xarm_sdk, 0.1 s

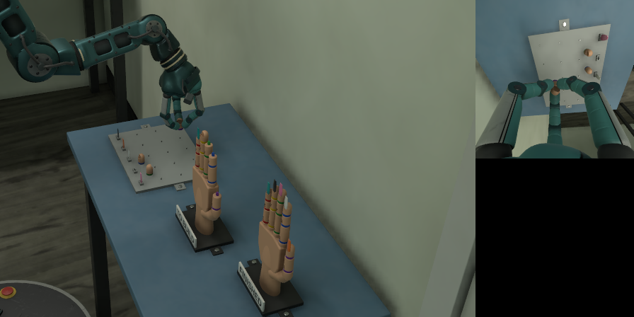R 422 280 120, 1 0 -100, -100 -2 -1, 8, tips 0 -11 149, 11 6 150, -11 7 150. Base. Camera 905 -1133 1088, -19 79 -58, 96 27 5
arm.set_servo_cartesian([421.7, 279.5, 119.7, -179.6, 0.2, -88.9])
arm.set_gripper_position(46)
arm.move_thumb(0.0, -10.9, 149.4)
arm.move_index(11.1, 6.4, 149.9)
arm.move_middle(-11.3, 6.6, 150.5)
base.move(0.0, 0.0, 0.0)

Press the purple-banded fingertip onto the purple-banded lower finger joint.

arm.set_servo_cartesian([442.2, 248.2, 166.6, -180.0, 0.0, -97.9])
arm.set_gripper_position(266)
arm.move_thumb(0.0, 23.0, 121.6)
arm.move_index(-30.9, -17.6, 102.9)
arm.move_middle(31.0, -18.0, 100.5)
base.move(0.3, 0.0, 0.0)
